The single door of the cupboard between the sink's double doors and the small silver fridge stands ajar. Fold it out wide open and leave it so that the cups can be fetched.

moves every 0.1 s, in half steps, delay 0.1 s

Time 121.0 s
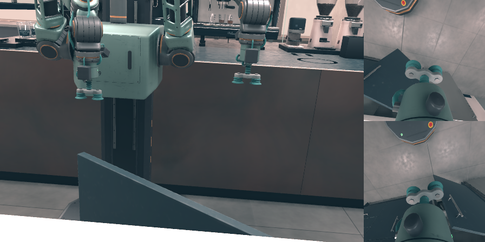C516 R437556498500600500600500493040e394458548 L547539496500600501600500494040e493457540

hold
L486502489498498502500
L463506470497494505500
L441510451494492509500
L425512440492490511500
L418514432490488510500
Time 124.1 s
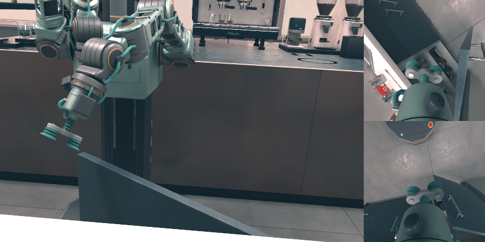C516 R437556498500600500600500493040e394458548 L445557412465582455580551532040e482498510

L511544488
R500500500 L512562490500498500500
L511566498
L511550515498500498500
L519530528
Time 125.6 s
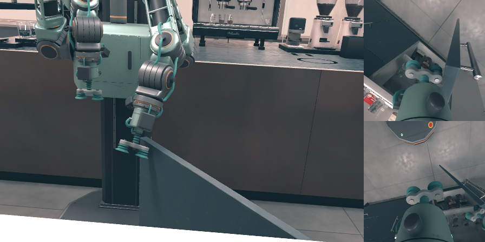C516 R437556498500600500600500493040e394459548 L478574446478590463592532522040e480478522

L585506562505510485500
L590506559505510485500
L593504554505510485500
L594504550505510485500
L595504546505510485500
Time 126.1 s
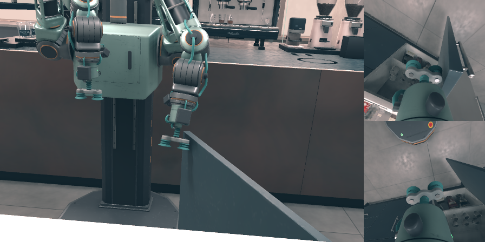C516 R437556498500600500600500493040e394459548 L502575462487594468597518514040e484472526

L597504542505510485500
L600504539505510485500e524502493
L601504535505508485500
L602504531503508484500
L601502527503510484500
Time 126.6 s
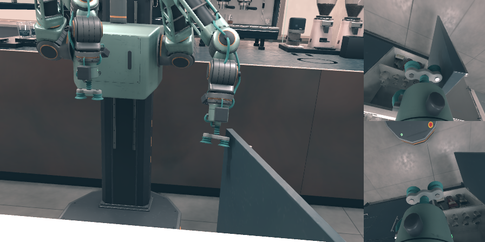C516 R437556498500600500600500493040e394458548 L529576473498596472600504505040e492471525

L600502522505510485500
L593500517505508487500
L583500513503506486500
L574498509502506488500
L566496505502506490500
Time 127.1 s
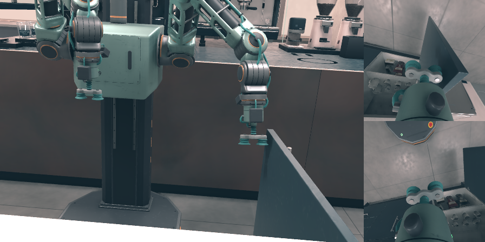C516 R437556498500600500600500493040e394458548 L555577478508597475600491497040e504473522

L558498504502506490500
L548498504502504492500
L538498502501502494500
L527498499501502496500
L520498500501502496500
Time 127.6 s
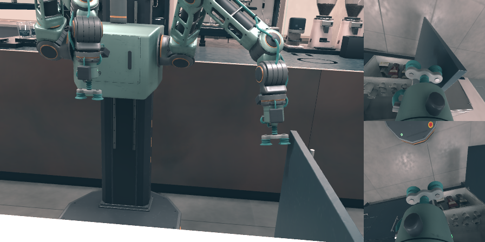C516 R437556498500600500600500493040e394458548 L568576478513596477599485492040e511476521

L512498500
hold
hold
L496498501
L474488505
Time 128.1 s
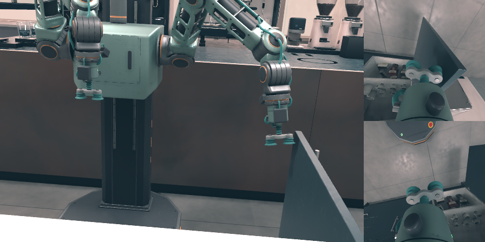C516 R437556498500600500600500493040e394458548 L570576478514596477598484492040e512477521

L449474510
L429454516e430464524
L422438521e419458537
L424430523
L432430523
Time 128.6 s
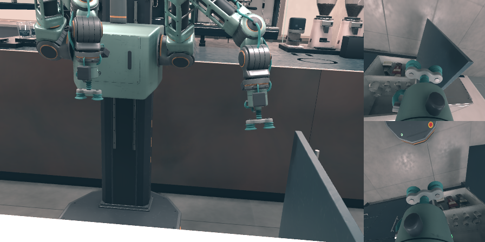C516 R437556498500600500600500493040e394459548 L554565482514596476598483492040e498469526

L449442518
L465460513
L483480505
hold
L500500500
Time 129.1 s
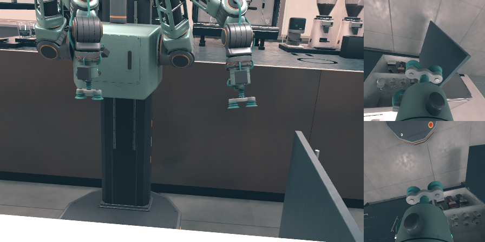C516 R437556498500600500600500493040e394459548 L544554486514596477598484492040e486461536

hold
hold
hold
hold
hold
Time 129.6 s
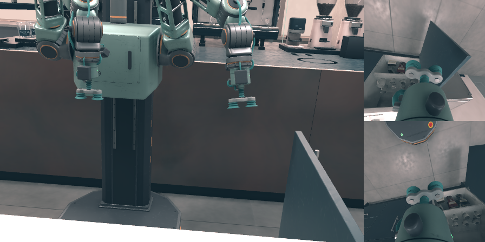C516 R437556498500600500600500493040e394459548 L544554486514596477598484492040e486461537

hold
hold
hold
hold
hold
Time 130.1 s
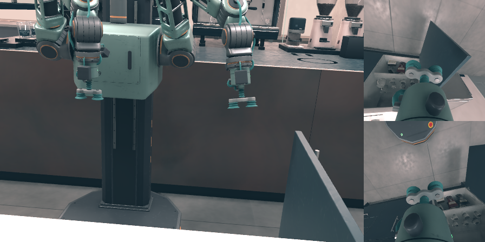C516 R437556498500600500600500493040e394459548 L544554486514596477598484492040e486461537

done
